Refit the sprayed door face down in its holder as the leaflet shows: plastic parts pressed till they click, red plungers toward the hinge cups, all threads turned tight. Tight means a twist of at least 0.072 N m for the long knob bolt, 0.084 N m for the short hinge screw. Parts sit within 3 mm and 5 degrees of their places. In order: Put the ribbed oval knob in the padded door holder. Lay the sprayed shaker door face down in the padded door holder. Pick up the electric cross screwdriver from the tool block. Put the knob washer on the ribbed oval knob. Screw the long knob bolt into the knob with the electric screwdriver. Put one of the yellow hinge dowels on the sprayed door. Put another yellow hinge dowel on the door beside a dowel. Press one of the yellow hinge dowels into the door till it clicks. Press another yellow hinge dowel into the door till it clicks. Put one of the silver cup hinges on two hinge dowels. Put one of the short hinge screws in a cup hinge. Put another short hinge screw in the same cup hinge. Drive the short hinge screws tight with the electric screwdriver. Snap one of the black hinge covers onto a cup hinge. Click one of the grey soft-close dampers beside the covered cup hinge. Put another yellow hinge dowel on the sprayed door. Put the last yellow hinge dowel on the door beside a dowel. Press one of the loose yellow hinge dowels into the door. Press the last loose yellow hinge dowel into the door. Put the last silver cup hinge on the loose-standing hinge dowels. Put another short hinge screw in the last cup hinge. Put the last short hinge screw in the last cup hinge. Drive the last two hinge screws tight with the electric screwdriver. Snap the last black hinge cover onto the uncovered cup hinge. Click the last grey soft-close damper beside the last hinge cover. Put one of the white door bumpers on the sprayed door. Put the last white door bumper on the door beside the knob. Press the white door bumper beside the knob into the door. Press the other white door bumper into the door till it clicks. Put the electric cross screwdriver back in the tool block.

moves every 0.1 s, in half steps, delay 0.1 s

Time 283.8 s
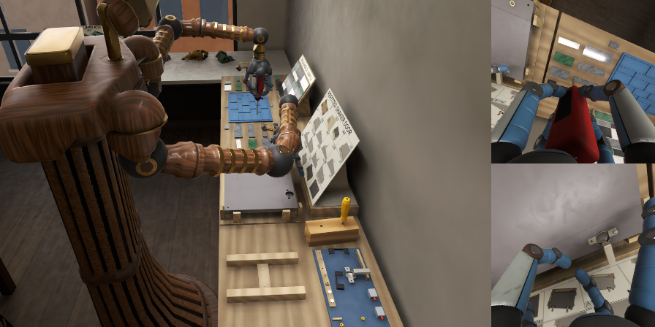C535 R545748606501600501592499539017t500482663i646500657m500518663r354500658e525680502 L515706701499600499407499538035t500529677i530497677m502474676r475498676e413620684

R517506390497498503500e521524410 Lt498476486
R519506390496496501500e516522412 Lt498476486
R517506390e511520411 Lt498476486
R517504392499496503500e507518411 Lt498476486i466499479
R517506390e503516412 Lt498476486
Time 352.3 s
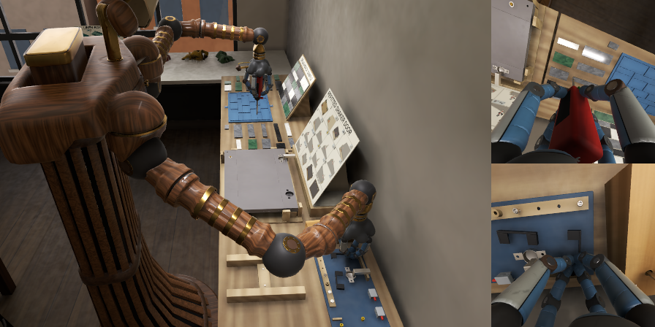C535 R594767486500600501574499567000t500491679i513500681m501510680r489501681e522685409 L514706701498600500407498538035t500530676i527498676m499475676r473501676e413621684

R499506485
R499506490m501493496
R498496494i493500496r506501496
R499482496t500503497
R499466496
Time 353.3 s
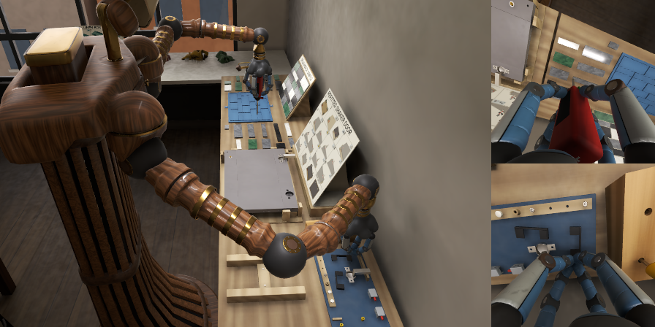C535 R594759483500600500574500567000t500490678i514499679m501509679r488501680e522680406 L515706701498600500407498538035t500530676i527498676m499475676r473501676e413621684

R499498496
Ri494499497
Rt500497500i501499500m500502500r498501500
Rt500499500i497499500m500500499r501501500
Rm500499500
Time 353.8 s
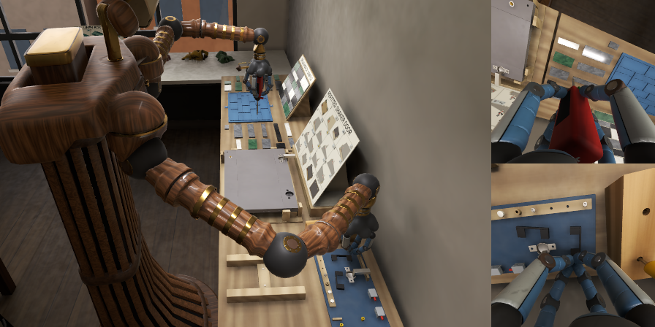C535 R594758483500600500574500567001t500489678i514499680m501510679r487501680e523680406 L515706701498600500407498538035t500530676i527498676m499475676r473501676e413621684

Rt500501500i496500499r503501499
Ri495500499
Ri495500498
Rt500497499i498500498m500500499r500501499
Rt500500497i494500495m500496496r504501496
Rt500500498
R499492498t500505497i488500493m500490494r510502494
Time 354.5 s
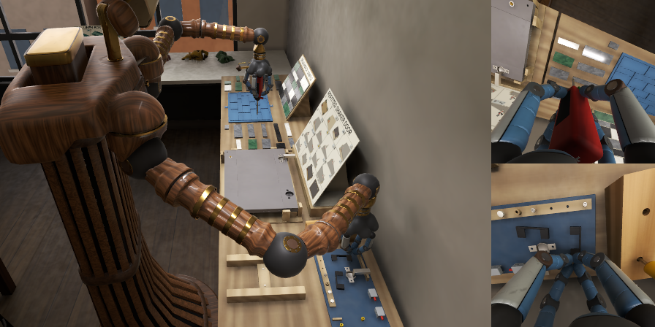C535 R594758483500600500574500567004t500487677i513498679m502510678r488501679e523680406 L515706701498600500407498538035t500530676i527498676m499475676r473501676e413621684

R499484498t500501499i495501497m500496498r504502498
R497478499
R497474497
R499470496
R499468498r503501499
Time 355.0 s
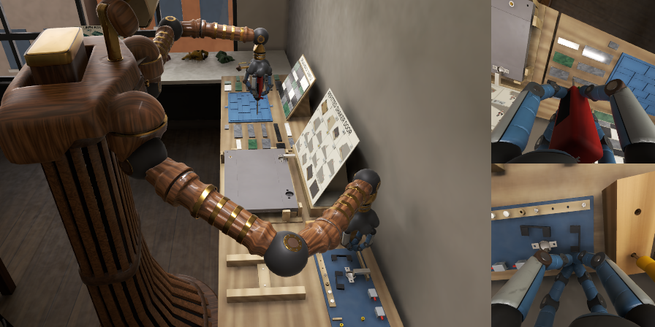C535 R594753483500600500574500567003t500487677i513497679m502510678r488501678e523679405 L515706701498600500407498538035t500530676i527498676m499475676r473501676e413621684

R490482501t500495501i501500499m500503500r497501500
R478500504t500483502i515500500m500517501r483501501
R472516505t500479501i525501501m500528501r473501501
R474522505500498500500t500479501i524501501m500526501r475500501
R480524503t500488500m499516500r485500500
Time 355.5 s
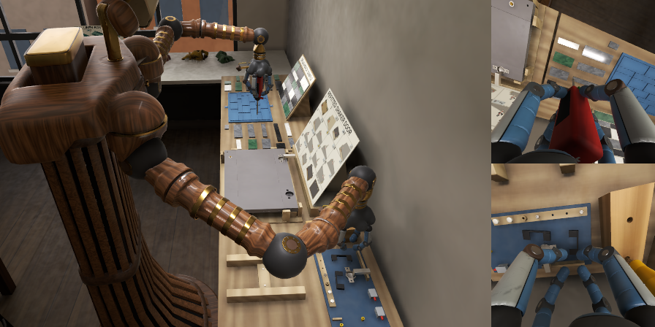C535 R590752485500600500574500567041t500468678i530498679m502529678r469502679e522679404 L515706701498600500407498538035t500530676i527498676m499475676r473501676e413621684

R487522500t500495500i506501500m499506500r495499500e500508506
R494520500e503504509
R497518499t500501501i500501500
R497514497r501499500
R497510497500500500500
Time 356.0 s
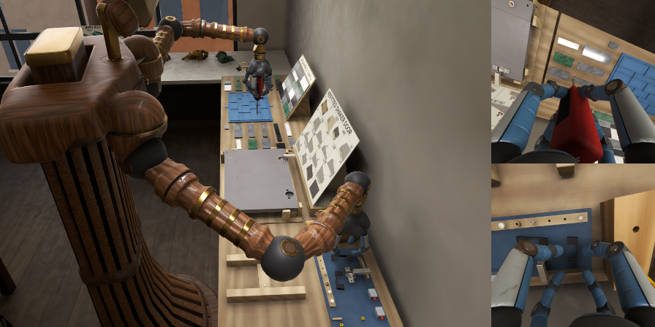C535 R588758485500600500574500568059t500460679i539499679m501539678r460501679e521681404 L515706701498600500407498538035t500530676i527498676m499475676r473501676e413621684

R499506496t500501500m499499501
R499502498i499500500
Rt500501500i499501500m499499500r501500500
hold
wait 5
R497518497 Li467502479m502530481r533500479
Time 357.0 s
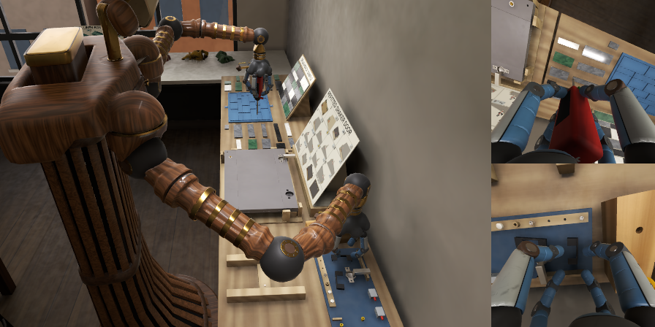C535 R588759485500600500574500568056t500462679i538500679m500538679r462500679e521682404 L515706701498600500407498538035t500530676i527498676m499475676r473501676e413621684

R499534496
R499536496
R499528496
R497526497
R497522499
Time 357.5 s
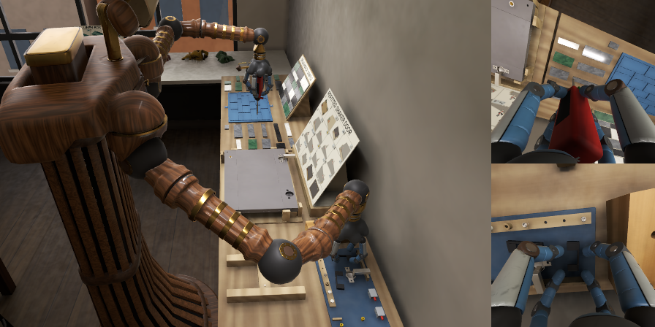C535 R588767485500600500573500568056t500462679i538500679m500538679r462500679e520686406 L515706701498600500407498538035t500530676i527498676m499475676r473501676e413621684

R497512499e505500509
hold
Rt500505500i495500500m500495500r505500500
hold
Rt500506500i495500500m500495500r506500500
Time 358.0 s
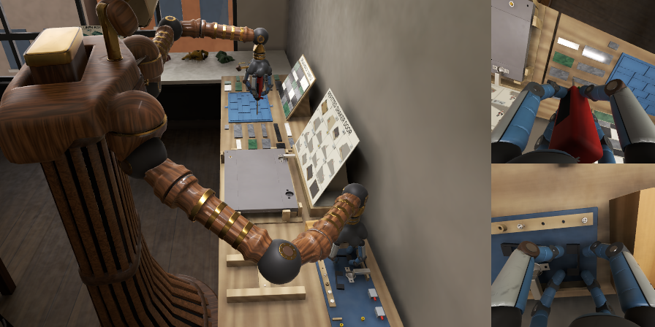C535 R588769485500600500574500568054t500463679i537500679m500537679r463500679e520687406 L515706701498600500407498538035t500530676i527498676m499475676r473501676e413621684

Rt500505500i495500500m500495500r506500500
Rt500505500i495500500m500495500r505500500
Rt500506500i495500500m500495500r506500500
Rt500501500i494500500m500499500r501500500
Rt500501499i498500499m500497499r503500499
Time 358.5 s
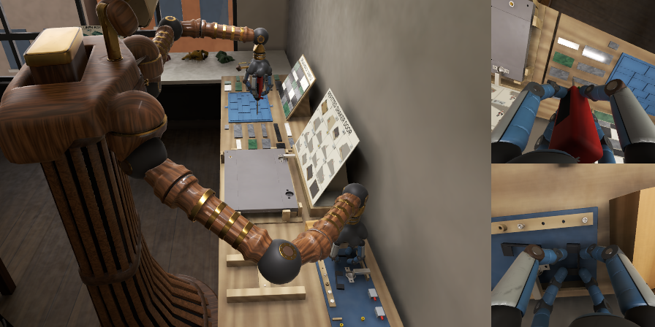C535 R588769485500600500574500568039t500472680i531500680m500530680r470500680e520686406 L515706701498600500407498538035t500530676i527498676m499475676r473501676e413621684

Ri498500498m500497498
hold
Rm500499499r502501499
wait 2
R497484499
R497464499
R495454498r502500499
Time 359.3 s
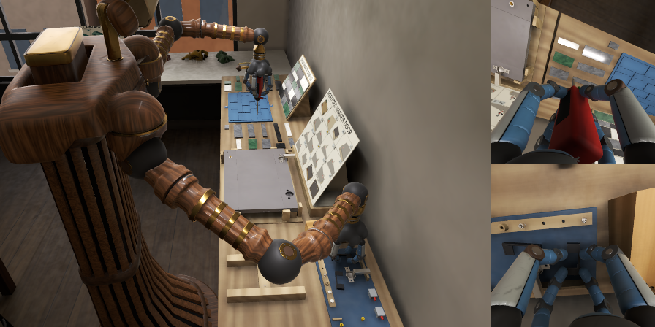C535 R588767485500600500574500568038t500472679i529501678m501530679r471500679e520686406 L515706701498600500407498538035t500530676i527498676m499475676r473501676e413621684

R489454498m499498499
R470456500
R452456502e496486482
R431452509e495484479
R419450518501496502500 Li467501479m501530481r533502479
